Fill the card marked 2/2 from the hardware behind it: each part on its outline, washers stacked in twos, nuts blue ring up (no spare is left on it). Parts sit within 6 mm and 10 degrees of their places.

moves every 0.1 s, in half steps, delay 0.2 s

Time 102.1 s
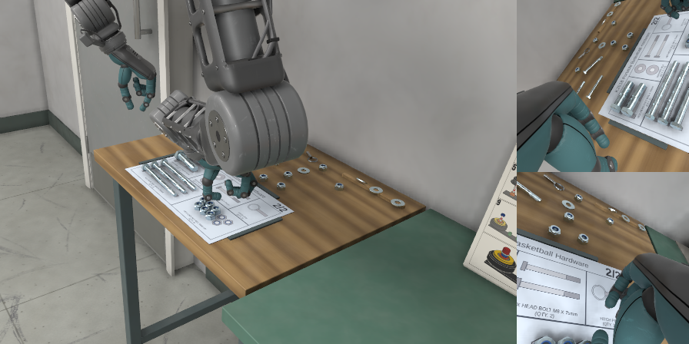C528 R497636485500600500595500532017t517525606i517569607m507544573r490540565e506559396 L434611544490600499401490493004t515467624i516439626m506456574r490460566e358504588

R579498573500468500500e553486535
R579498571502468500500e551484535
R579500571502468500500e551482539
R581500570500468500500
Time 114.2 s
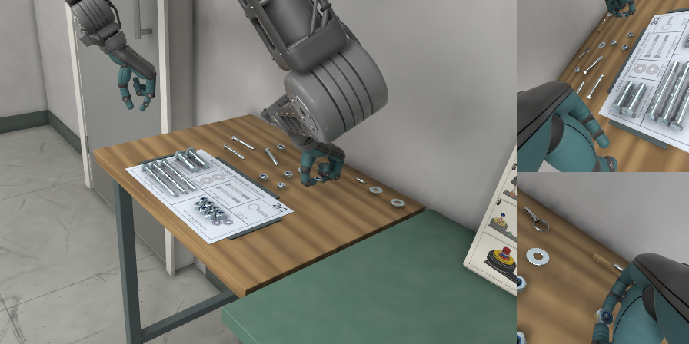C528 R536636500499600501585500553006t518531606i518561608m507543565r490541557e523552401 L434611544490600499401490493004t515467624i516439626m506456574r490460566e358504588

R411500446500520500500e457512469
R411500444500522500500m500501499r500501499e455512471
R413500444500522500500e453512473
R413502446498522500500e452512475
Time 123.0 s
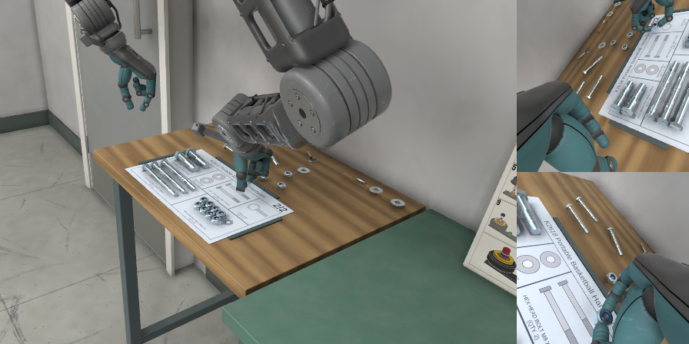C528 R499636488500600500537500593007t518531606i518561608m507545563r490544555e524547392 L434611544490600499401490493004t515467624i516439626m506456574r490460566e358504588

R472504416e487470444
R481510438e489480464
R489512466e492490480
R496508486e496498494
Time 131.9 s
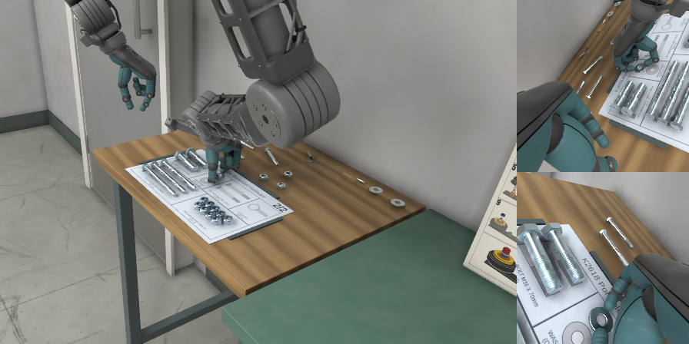C528 R486643519499600500537500593013t517526607i517566608m507544567r490542560e515560420 L434611544490600499401490493004t515467624i516439626m506456574r490460566e358504588

hold
hold
Ri501498499
R500498500t500501500i500499500
Rt500498500i500502500
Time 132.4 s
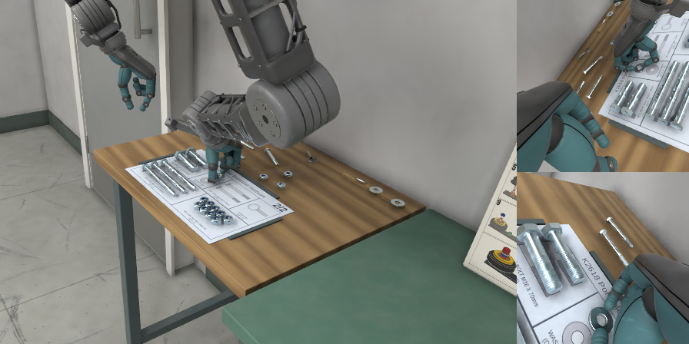C528 R486643519499600500537500593013t517526607i517566608m507544567r490542560e515560420 L434611544490600499401490493004t515467624i516439626m506456574r490460566e358504588

R500494500t499496500i499504500
R500480500t499494501i499507500m500500501r500500501
R506466498t499496500m500500504r500499503
R532460493m500500505r500499504e534480485
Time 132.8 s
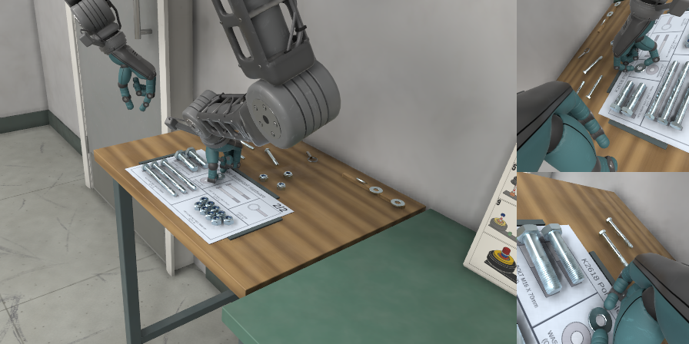C528 R486642519499600500537500593017t517523607i517569608m507544567r490542560e516560419 L434611544490600499401490493004t515467624i516439626m506456574r490460566e358504588

R562462489500498500500t500500499m500500504r500499504e550468479
R586476486500494500500m500500503e554462475
R598492484500494500500r500500502e552460475
R602500482500494500500e550460477
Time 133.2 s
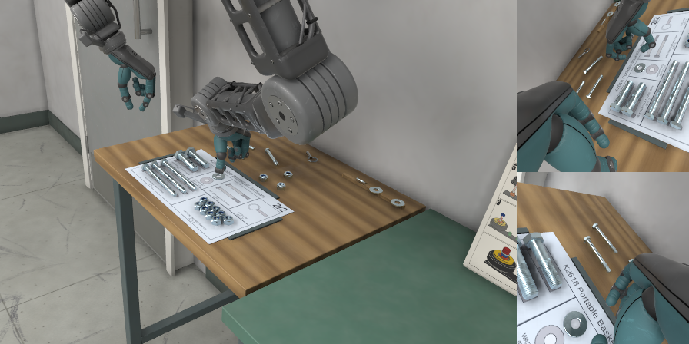C528 R495634517500600500536500593022t516521606i516573608m507543573r490540565e525554415 L434611544490600499401490493004t515467624i516439626m506456574r490460566e358504588

R604500482500494500500e546458479
R604500482500496500500e544458483
R604500482500496500500
R604500482500494500500
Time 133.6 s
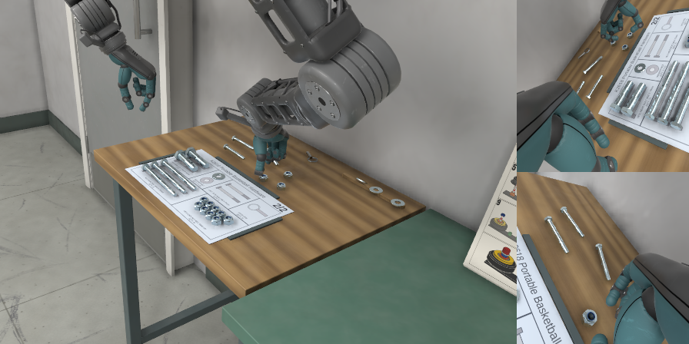C528 R517633513500600500532500595022t516521606i516573608m507543574r490540566e535545411 L434611544490600499401490493004t515467624i516439626m506456574r490460566e358504588

R604500482500494500500
R604500482500494500500
R602500482500494500500
R602500482500494500500e538450521
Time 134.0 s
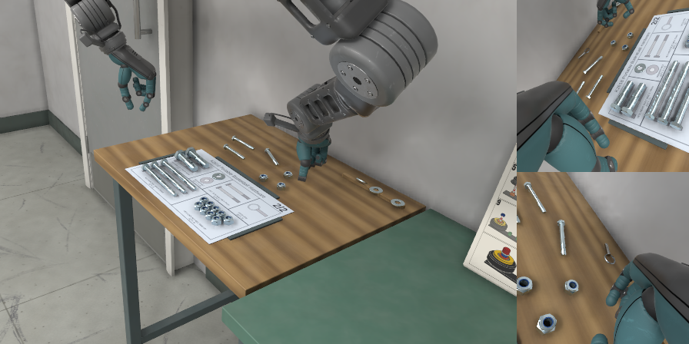C528 R540634510500600501528500596022t516521606i516573608m507543574r490540566e543536409 L434611544490600499401490493004t515467624i516439626m506456574r490460566e358504588

R602502482500496500500
R602500482500496500500
R592500482500494502500
R576498489
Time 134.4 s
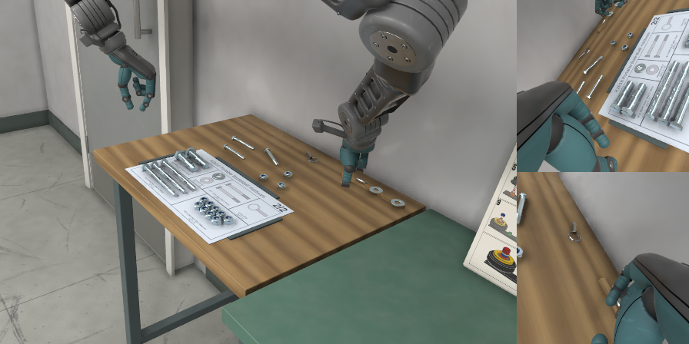C528 R562634506500600501524499597022t516521606i516573608m507543574r490540566e551525415 L434611544490600499401490493004t515467624i516439626m506456574r490460566e358504588

R560498491
R530500491498500500500
R510500496
hold
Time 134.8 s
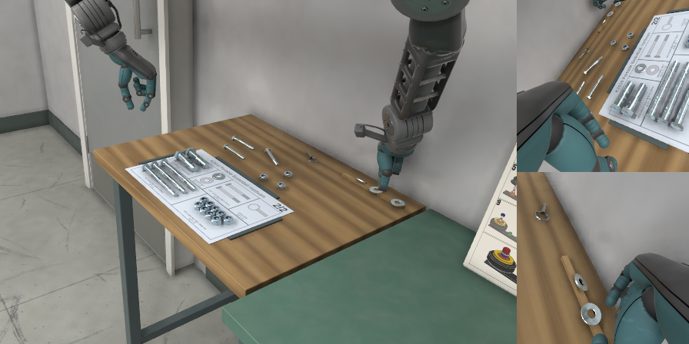C528 R577633504499600501521499598022t516521606i516573608m507543574r490540566e556513428 L434611544490600499401490493004t515467624i516439626m506456574r490460566e358504588

hold
hold
hold
R498502498
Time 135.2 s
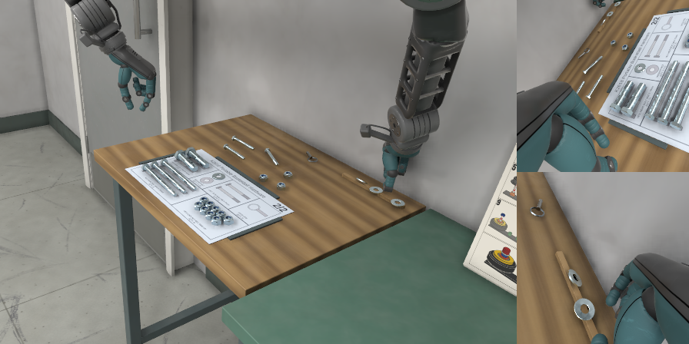C528 R577633503499600501521499598022t516521606i516573608m507543574r490540566e556513429 L434611544490600499401490493004t515467624i516439626m506456574r490460566e358504588

R498502498
hold
hold
R496510510
R492520520
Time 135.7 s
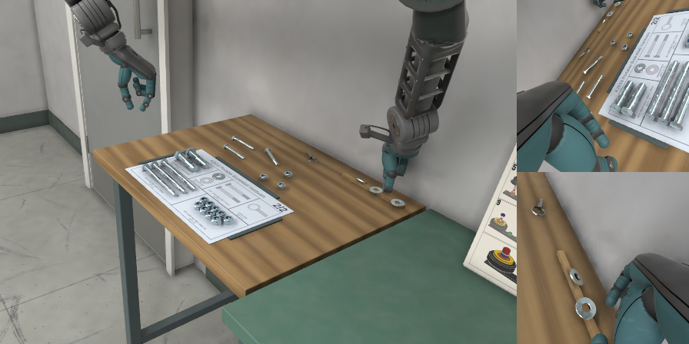C528 R577634503499600501521500598022t516521606i516573608m507543574r490540566e556513429 L434611544490600499401490493004t515467624i516439626m506456574r490460566e358504588

R489530528500498500500
R491534530
R494532520
R498524508
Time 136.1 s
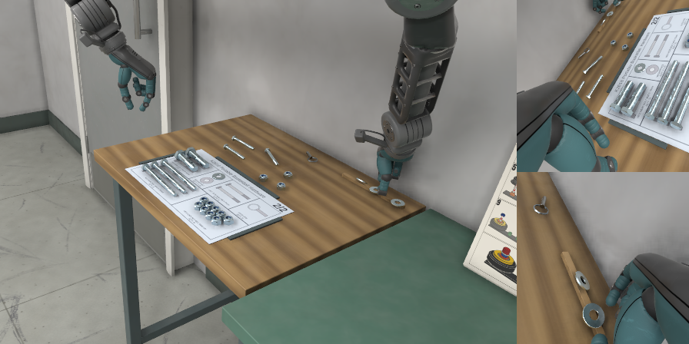C528 R575639508499600501520500598022t516521606i516573608m507543574r490540566e554518436 L434611544490600499401490493004t515467624i516439626m506456574r490460566e358504588

R500512500
hold
hold
hold
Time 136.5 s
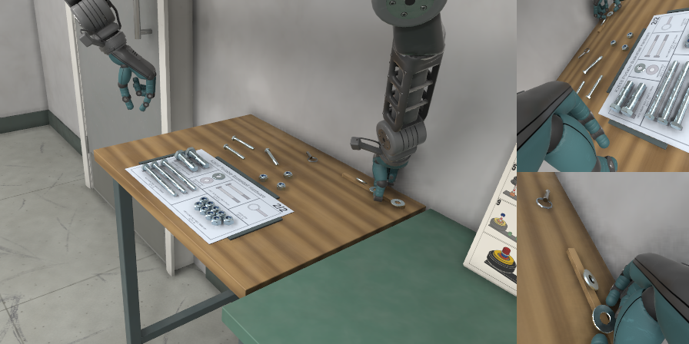C528 R575643509499600501520500598022t516521606i516573608m507543574r490540566e552521439 L434611544490600499401490493004t515467624i516439626m506456574r490460566e358504588

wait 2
R502500502
hold
R500498502
hold
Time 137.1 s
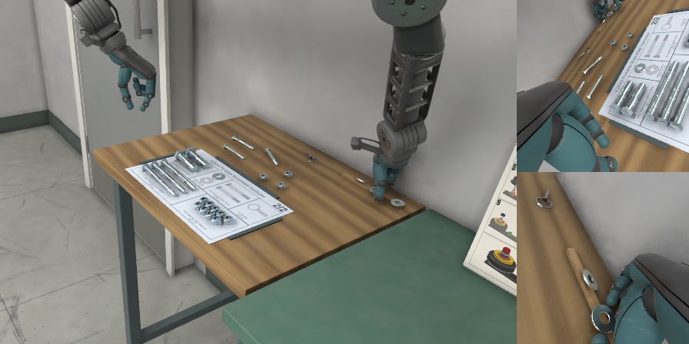C528 R575643510499600501520500598022t516521606i516573608m507543574r490540566e552521439 L434611544490600499401490493004t515467624i516439626m506456574r490460566e358504588

hold
Rt501505500i501494499
hold
Ri501495500
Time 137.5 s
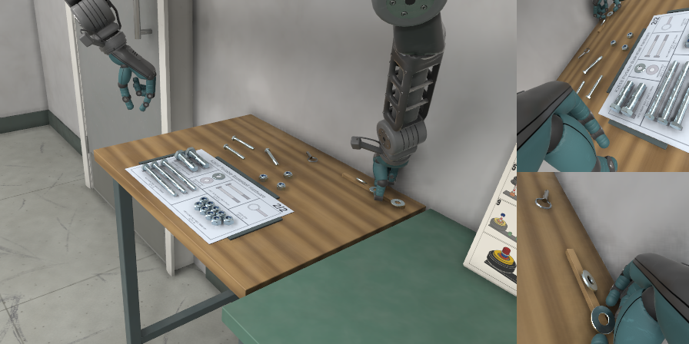C528 R575642510499600501520500598018t517523606i517570608m507543574r490540566e552520439 L434611544490600499401490493004t515467624i516439626m506456574r490460566e358504588

Ri500495500
Rt500501500i500495500
Rt500499499i500499499
Rt500502499i501498499m500500497r500500497
hold
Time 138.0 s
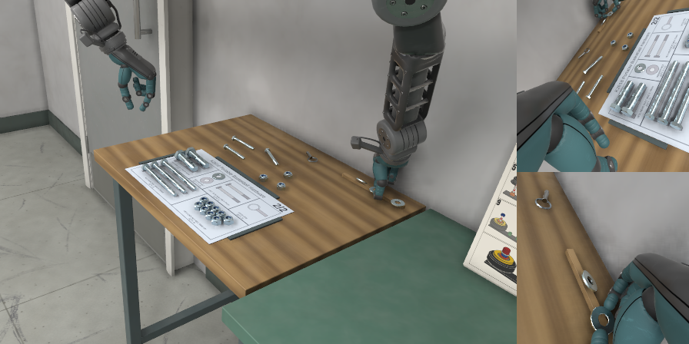C528 R575642510499600501520500598014t517525607i517565608m507543574r490540566e552520439 L434611544490600499401490493004t515467624i516439626m506456574r490460566e358504588

R500500500t500504499i500496499m500500497r500500497
R500492500m500500497r500500497
R498484500m500500497r500500497
R490470500i501495498m500500497r500500497
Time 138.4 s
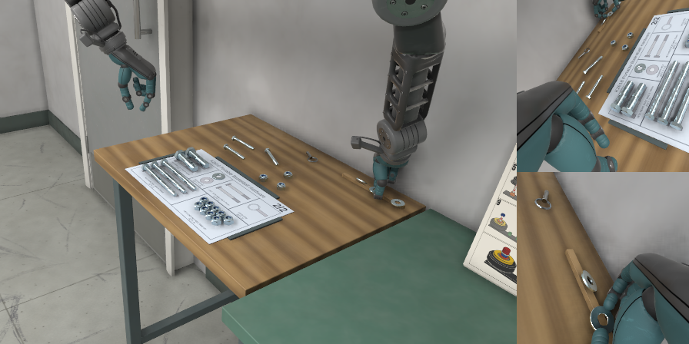C528 R575642510499600501520500598013t517527606i517565608m507543571r490540563e552520438 L434611544490600499401490493004t515467624i516439626m506456574r490460566e358504588

R478460500t500502499m500500497r500501497
R454468503
R436484507m500501498
R424494509m500501498r500501499
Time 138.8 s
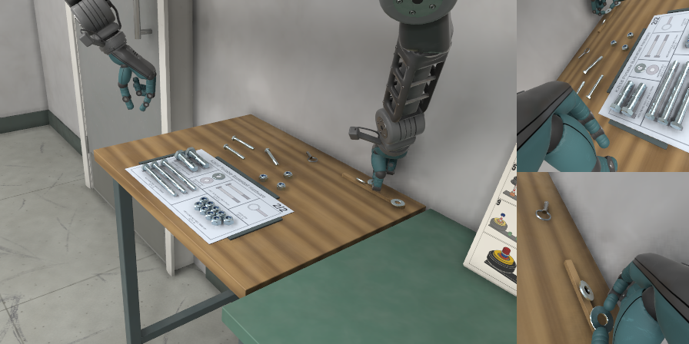C528 R570635510499600500520500598012t517527606i518565608m507544566r490541558e553521426 L434611544491600499401490493004t515467624i516439626m506456574r490460566e358504588

R410496514
R398498512
R390500512
R390498514
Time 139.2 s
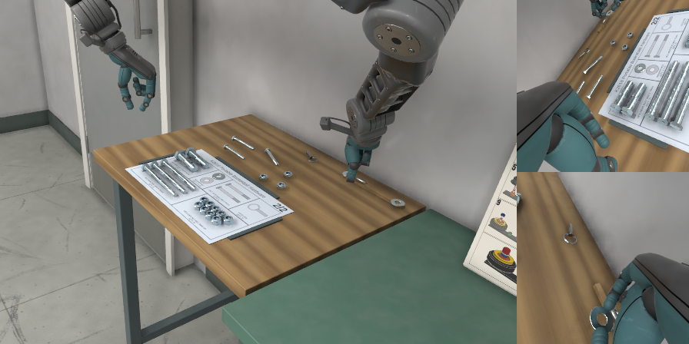C528 R554634512499600500521500598013t517527607i518566608m507545564r490542557e547532415 L434611544490600499401490493004t515467624i516439626m506456574r490460566e358504588

R388498514
R388500512
R388502512
R388500512e462540507
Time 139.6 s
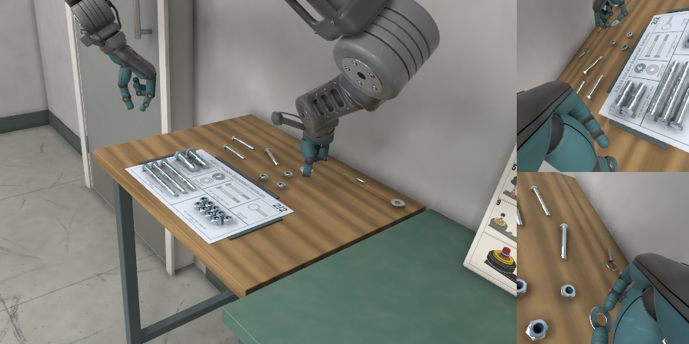C528 R530634514499600500521500598013t518527607i517566608m507545564r490542557e538542412 L434611544490600499401490493004t515467624i516439626m506456574r490460566e358504588

R390500512e460538513
R390500512e456538515
R390500512e452538517
R400504510e454536519
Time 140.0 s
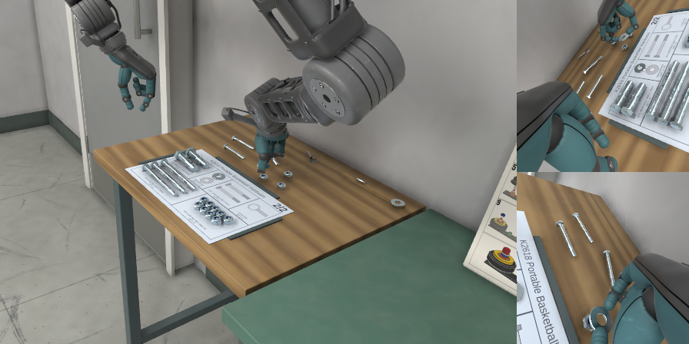C528 R506634517499600500521500598013t518527607i517566608m507545564r490542557e529551414 L434611544490600499401490493004t515467624i516439626m506456574r490460566e358504588

R428516507e462528517
R458522505e472520513
R482516500e484510506
Re496502502
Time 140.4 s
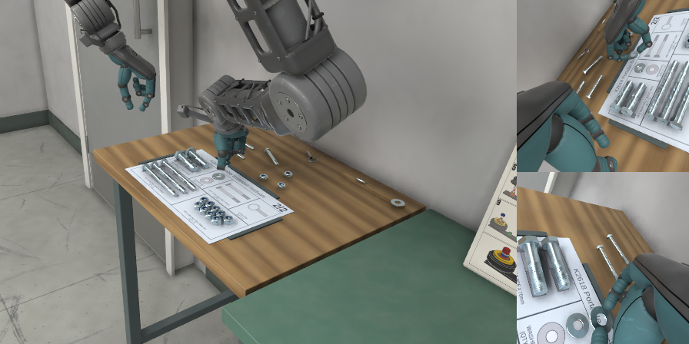C528 R487636519499600500521500598013t518527607i518566608m507545564r490542557e521557418 L433611544490600499401490493004t515467624i516439626m506456574r490460566e358504588

hold
hold
hold
R500502500
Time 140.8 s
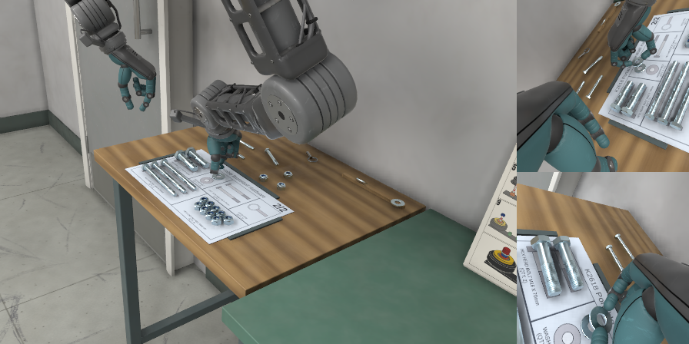C528 R486637519499600500521500598013t518527607i517566608m507545564r490542557e520557418 L434611544490600499401490493004t515467624i516439626m506456574r490460566e358504588

R502512502
R504522502
R502524500
R500522500
R500512500
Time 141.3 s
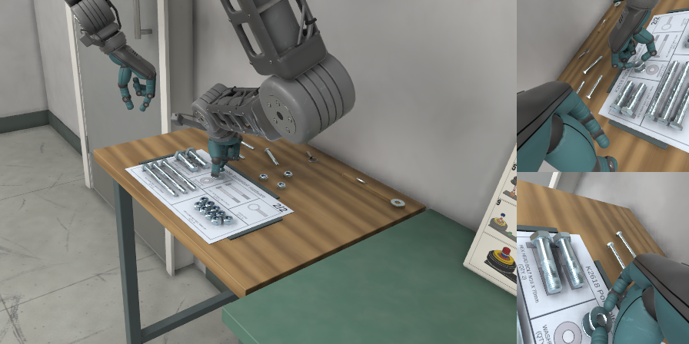C528 R486640519499600500521500598013t518527607i517566608m507545564r490542557e519558419 L434611544490600499401490493004t515467624i516439626m506456574r490460566e358504588

hold
hold
hold
hold
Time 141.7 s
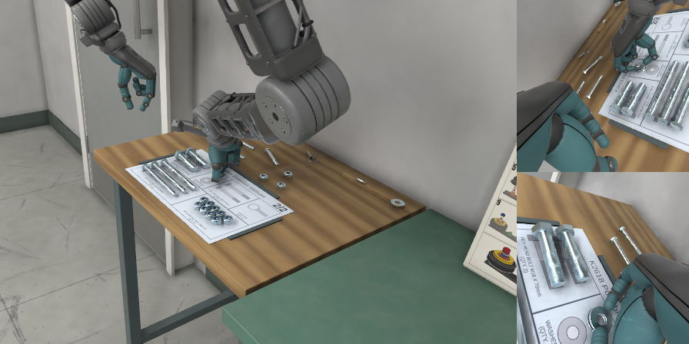C528 R486642519499600500521500598013t518527607i518566608m507545564r490542557e518558419 L434611544490600499401490493004t515467624i516439626m506456574r490460566e358504588

hold
hold
hold
hold
hold
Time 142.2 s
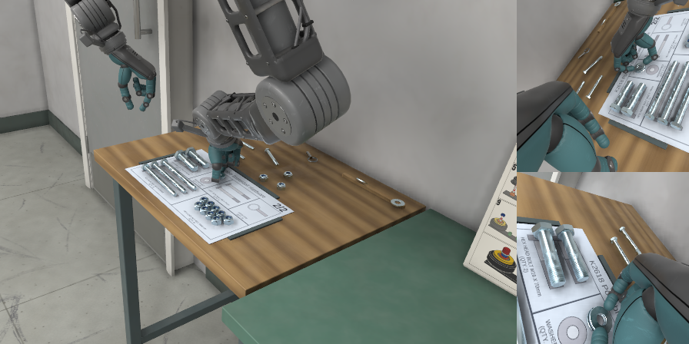C528 R486642519499600500521500598013t518527607i517566608m507545564r490542557e518558419 L434611544490600499401490493004t515467624i516439626m506456574r490460566e358504588

hold
Rt499501499i501496498
R500498500i500498499
Rt500499500i500501500
R500494500t500497500i500503500
R500480500t500494502i500505500
R508466500t499493501i499508500m500499504r500499504
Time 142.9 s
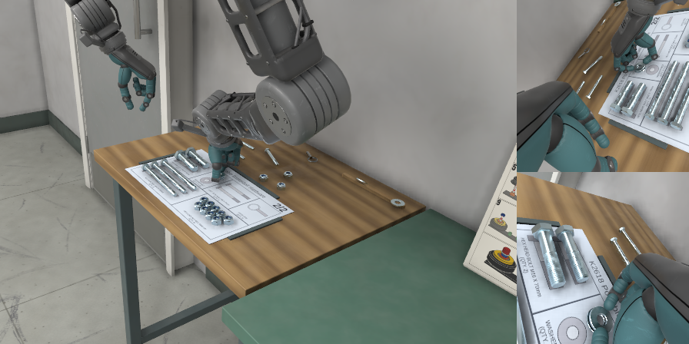C528 R486642519499600500521500598014t517526606i517566608m507545564r490542557e519558419 L434611544490600499401490493004t515467624i516439626m506456574r490460566e358504588

R538464497502490498500t499495499m500500506r500499505
R572468497502478496500m500500506r500499506e568454495
R596482496500470496500t500500499m500500505r500499505e580440503
R604494498500468496500m500499504e576436509
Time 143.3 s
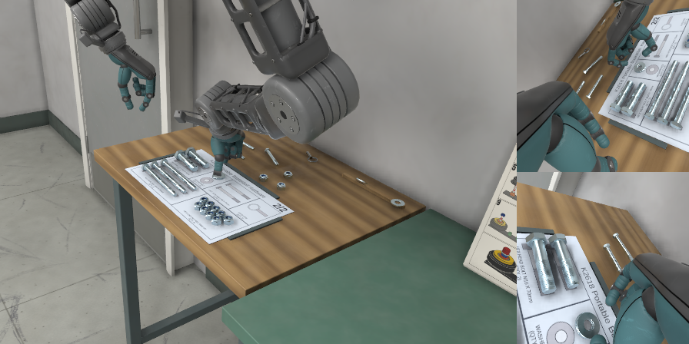C528 R491635519500600501516499599025t516519607i517574608m507544569r490541561e527553417 L433611544490600499401490493004t515467624i516439626m506456574r490460566e358504588

R606500496500468496500e572432515
R608502496500468496500e568426525
R610500496502468496500e567416541
R606500496502470498500
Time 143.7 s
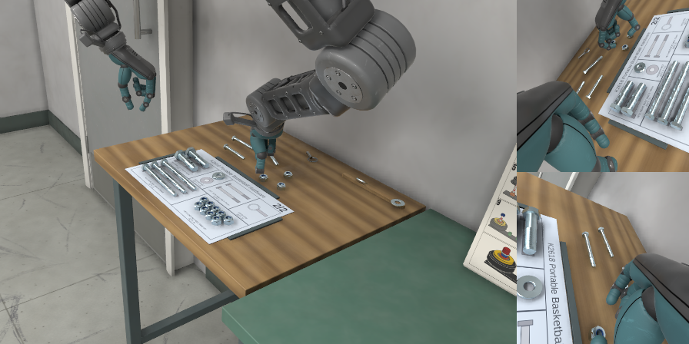C528 R514634518504600502491498600024t517519606i517575608m507543574r490540565e543538420 L434611544490600499401490493004t515467624i516439626m506456574r490460566e358504588

R594500496500474498500
R584498498500478496500
R580498499500478496500
R582498496500478496500e502430596
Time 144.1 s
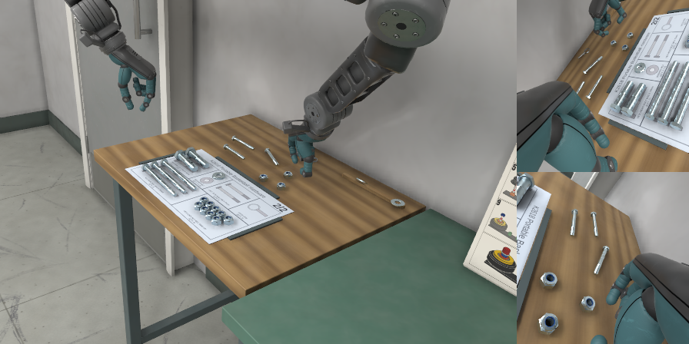C528 R535634518506600504470497595024t517519606i517575608m507543574r490540566e554518436 L434611544491600499401490493004t515467624i516439626m506456574r490460566e358504588

R584498498500478496500e495470552
R580502495500476498500e492504522
R588502492500474498500e488520514
R588500494500474496500e486530512
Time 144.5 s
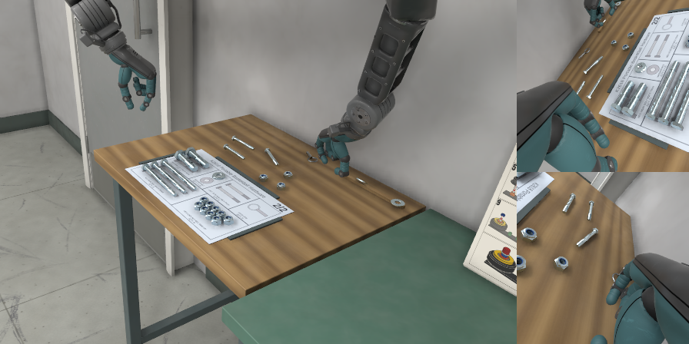C528 R555634517508599507452498588024t517519606i517575608m507543574r490540566e553510449 L434611544490600499401490493004t515467624i516439626m506456574r490460566e358504588

R570500497500478496500e484534508
R544502497500486498500e486530506
Re494514502
R504500502
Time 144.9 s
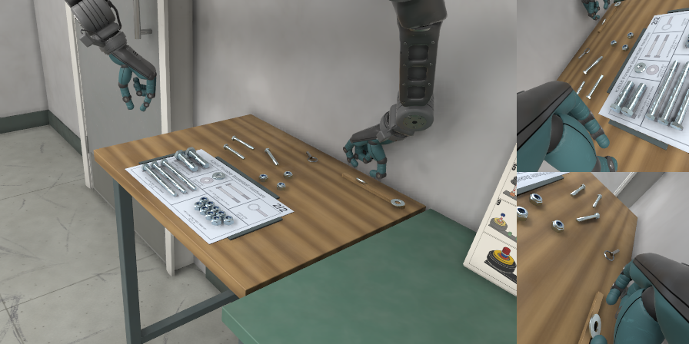C528 R570633516509599508439499579024t517519606i517575608m507543574r490540566e550517451 L434611544490600499401490493004t515467624i516439626m506456574r490460566e358504588

hold
hold
R496508492
R490516484
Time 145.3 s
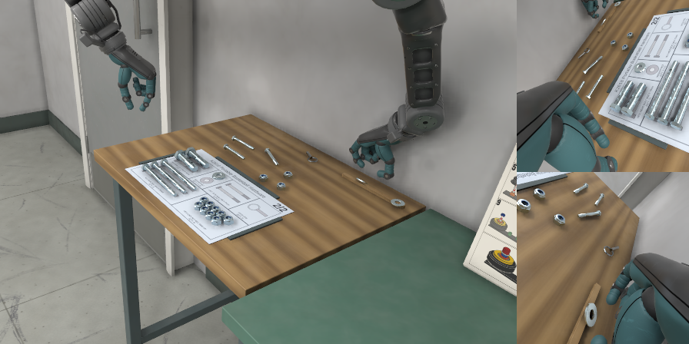C528 R571634517509599508438499579024t517519606i517575608m507543574r490540566e550517451 L434611544490600499401490493004t515467624i516439626m506456574r490460566e358504588

R484524478498500500500e500518480
R484528476498500502500e498524476
R488528484e492528484
R494524494e488528496
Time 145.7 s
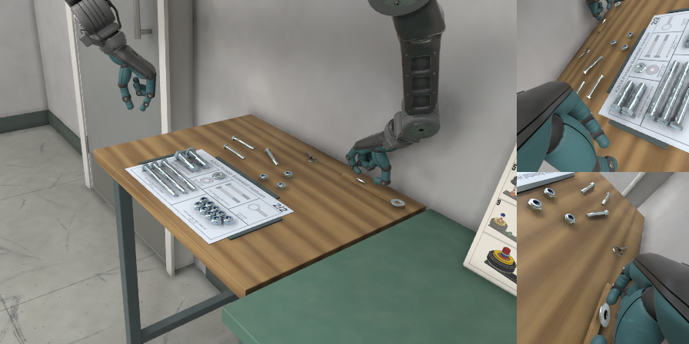C528 R568639512508599507438499579024t517519606i517575608m507543574r490540566e550520447 L434611544490600499401490493004t515467624i516439626m506456574r490460566e358504588

R502514500e490520500
R504506502e494512502
R504502504e496508502
R504502506e494510500
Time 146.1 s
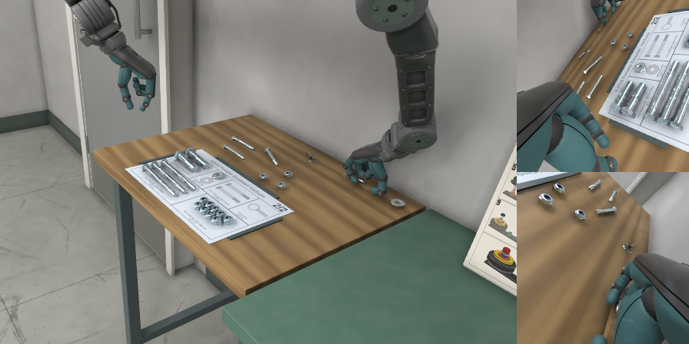C528 R568642512508599508438499579024t517519606i517575608m507543574r490540566e548525447 L434611544490600499401490493004t515467624i516439626m506456574r490460566e358504588

R504502504e494510500
R504498502e498504500
R502482504e512488490
R502466508e522474482
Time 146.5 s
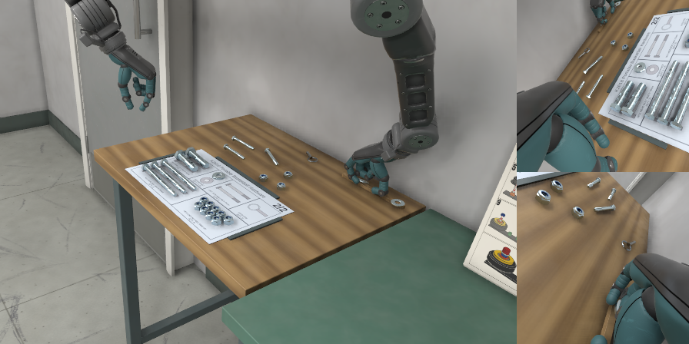C528 R569642512508599507438499579024t517519606i517575608m507543574r490540566e547526447 L434611544490600499401490493004t515467624i516439626m506456574r490460566e358504588

R508460516e518474488
R510466522e508484500
R506482516e502494502
R502494506
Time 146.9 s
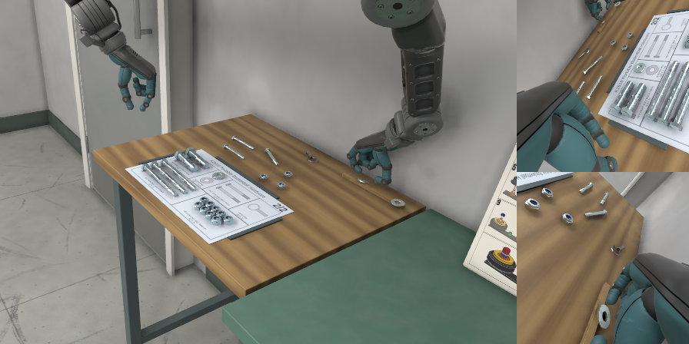C528 R570634515508599508438499579024t517519606i517575608m507543574r490540566e550521445 L434611544490600499401490493004t515467624i516439626m506456574r490460566e358504588

hold
R502500498
hold
hold
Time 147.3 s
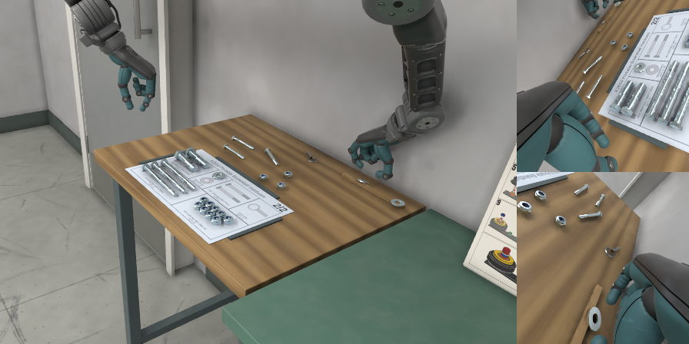C528 R571634516508599508438499579024t517519606i517575608m507543574r490540566e550521445 L434611544490600499401490493004t515467624i516439626m506456574r490460566e358504588

R496510508
R494520518502500498500
R490530524
R492536522502500498500
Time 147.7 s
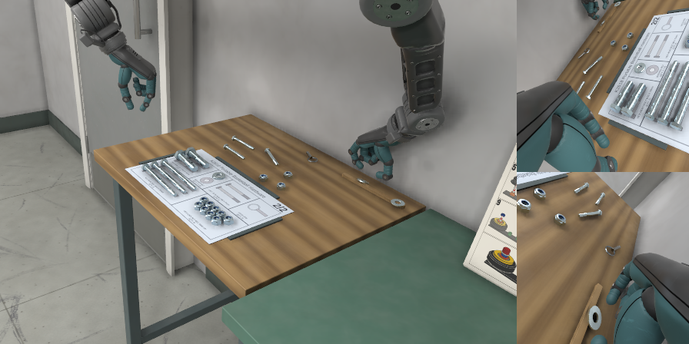C528 R570636518509599508438499579024t517519606i517575608m507543574r490540566e548524447 L434611544490600499401490493004t515467624i516439626m506456574r490460566e358504588

R494534514
R498524504
R500512500500500498500
hold
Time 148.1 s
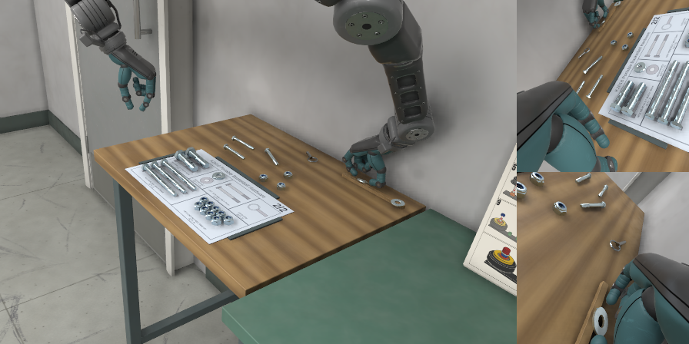C528 R569643521509599509438499579024t516519606i517575608m507543574r490540566e541532452 L433611544490600499401490493004t515467624i516439626m506456574r490460566e358504588

hold
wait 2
Rt501504501i500495500
Rt501504500
Ri501495499
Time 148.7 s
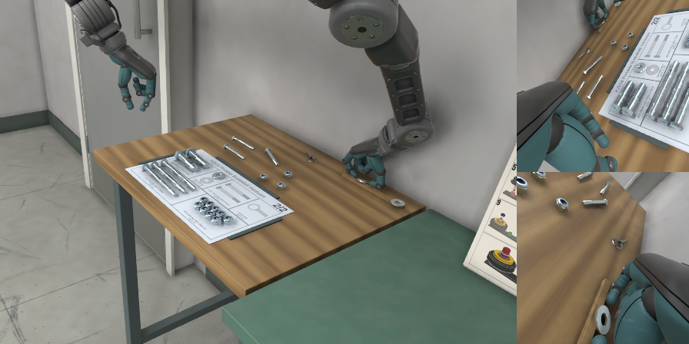C528 R569643521510599509438499579021t516521607i517572608m507543574r490540566e541532452 L434611544490600499401490493004t515467624i516439626m506456574r490460566e358504588

Ri501494500
Rt501503500
Ri500495500
Rt501503500i501495499
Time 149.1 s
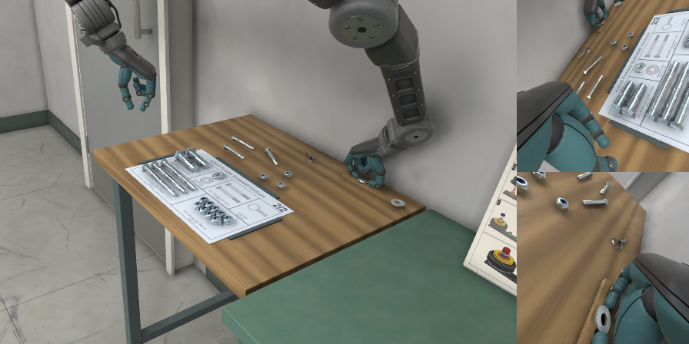C528 R569643521510599509438499579016t516524606i517566608m507543574r490540566e541532452 L434611544490600499401490493004t515467624i516439626m506456574r490460566e358504588

Rt501500500i500498499
Rt501503499i501497498m500500498r500500498
Rm500500497r500500497
R500500500t501504499i501495499m500500497
R498494500m500500497r500500497
R498486500
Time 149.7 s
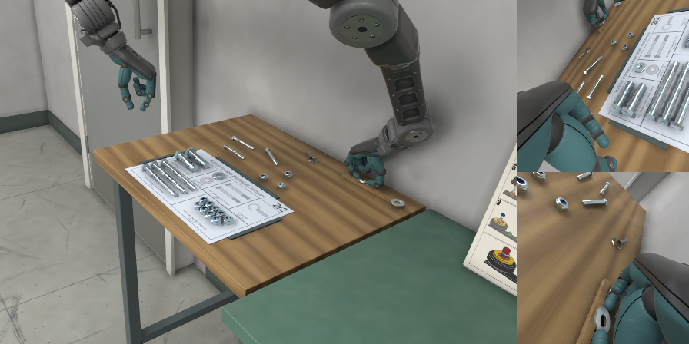C528 R569643521510599509438499579013t517526606i518565607m507543571r490540563e541532452 L434611544490600499401490493004t515467624i516439626m506456574r490460566e358504588

R500478498t500502498i501496498m500500497r500500497
R498470500t499501499i500497498m500500497r500501498
R482466498500502502500m500501498
R460466497500504502500t499500499i500496498m500501500
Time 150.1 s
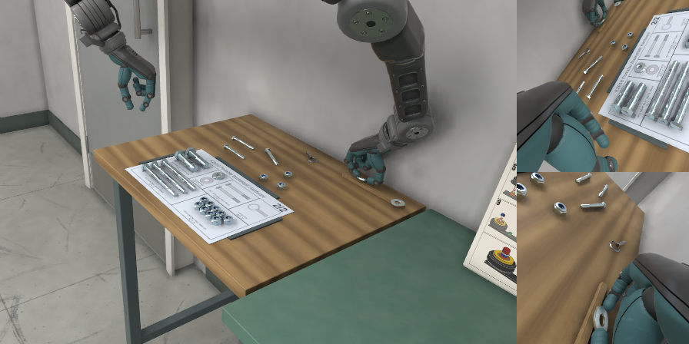C528 R569639521510599509438499579013t517526607i518565609m507543568r490540560e546526449 L434611544490600499401490493004t515467624i516439626m506456574r490460566e358504588

R430478493498508502500r500500501
R404492494498510504500
R390500494498512506500
R390502492498512506500t500502499
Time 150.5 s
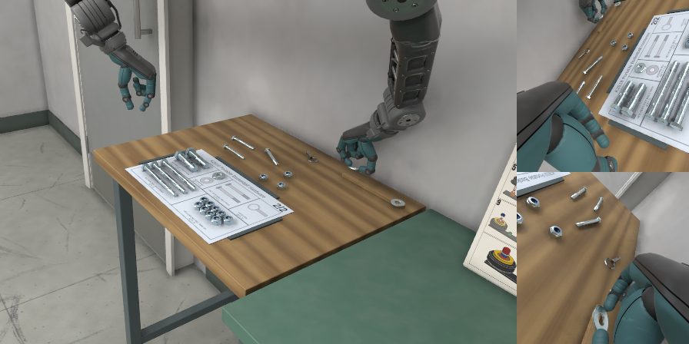C528 R555633520509599507443499582014t517525606i518564608m507544567r490541560e553517443 L434611544490600499401490493004t515467624i516439626m506456574r490460566e358504588

R392500492498512504500
R392500492498512504500m500500499r500501499
R392500494498510506500t500503499i501495498r500501498
R392500492498510506500m500500498
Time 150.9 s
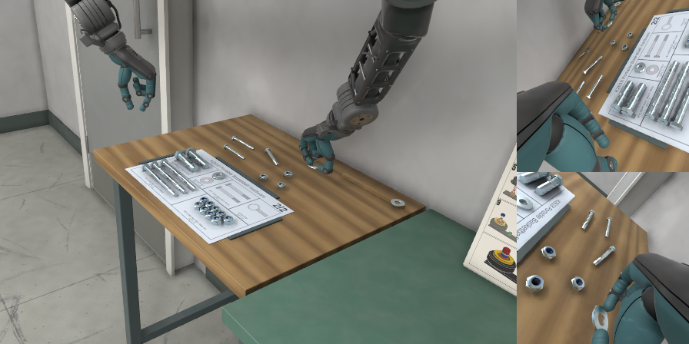C528 R534634518506600505450499587013t517526606i517565608m507544567r490541560e554514443 L434611544490600499401490493004t515467624i516439626m506456574r490460566e358504588

R392500492498512504500t500502499
R394500492498512504500i501495498r500500499
R394500494498510504500
R394500492498512504500
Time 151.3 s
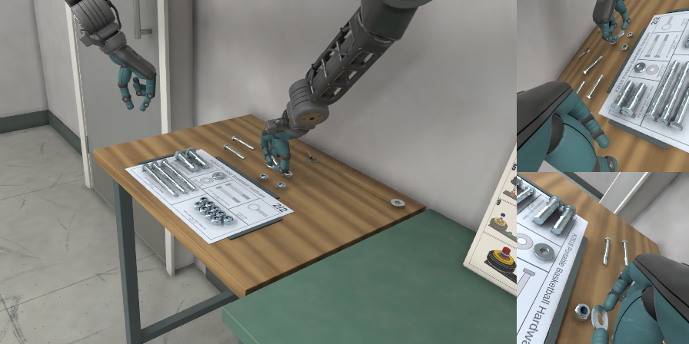C528 R507634516503600503459498591013t517527607i518565608m507544565r490542558e552517446 L434611544490600499401490493004t515467624i516439626m506456574r490460566e358504588

R394500492498512504500t499500499i500496499e474546506
R402504494498510504500m500500501r500500501e470556495
R428516495498508502500m500500502r500499502e470558487
R460528497498506502500t500501499e474548486
